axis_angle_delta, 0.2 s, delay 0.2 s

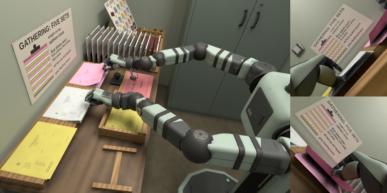R 774 -225 79, 70 0 -71, 71 0 70, 0, tips 13 32 105, 14 43 105, 5 37 58, -8 34 51. L 765 5 57, 69 -2 -72, -72 1 -69, 6, tips 13 -26 104, 13 -54 105, 5 -36 63, -8 -34 56. Base. Camera 513 591 610, 4 -78 -63, -98 -14 11

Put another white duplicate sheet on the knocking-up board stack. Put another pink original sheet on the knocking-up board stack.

right position: 0.0 0.0 0.0; gripper: 0.0; thumb: 0.1 0.7 -0.3; index: 0.1 -0.4 -0.2; middle: 0.0 0.0 0.0; ring: 0.0 0.0 0.0
left position: -0.4 0.1 -0.3; rotation: -0.07 -1.00 0.00 1.5; gripper: 0.0; thumb: 0.0 -0.5 0.0; index: 0.0 0.5 0.0; middle: 0.0 0.0 0.1; ring: 0.0 0.0 0.1
base: 0.0 0.0 0.0
